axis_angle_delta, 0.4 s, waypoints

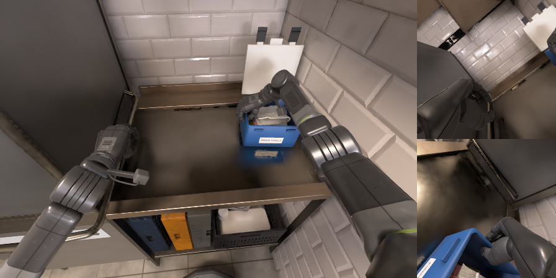R 665 -229 968, 26 -4 -97, 13 99 -1, 4, tips 13 37 124, 16 56 125, 4 57 124, -13 57 121, -28 56 109. L 465 177 1077, 61 -5 -79, -79 7 -61, 18, tips 15 -30 124, 21 -64 125, 4 -63 125, -13 -64 122, -27 -66 109. Base. Head -6 46. Camera 75 -10 1475, 69 -7 -72, -10 -100 0

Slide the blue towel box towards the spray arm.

right position: -2.8 4.3 0.1; rotation: 0.81 0.16 -0.57 0.8; gripper: 0.0; thumb: 0.6 3.2 -1.7; index: 0.4 -1.9 -0.9; middle: 0.1 -0.7 -0.4; ring: 0.0 -0.3 -0.1; little: 0.2 -0.1 0.0
left position: -0.1 0.1 0.0; rotation: -0.88 -0.44 0.16 0.1; gripper: 1.8; thumb: 0.0 0.1 0.0; index: 0.0 0.0 0.1; middle: 0.0 0.0 0.0; ring: 0.0 0.0 0.0; little: -0.1 0.1 0.0
head: 0.9 0.1
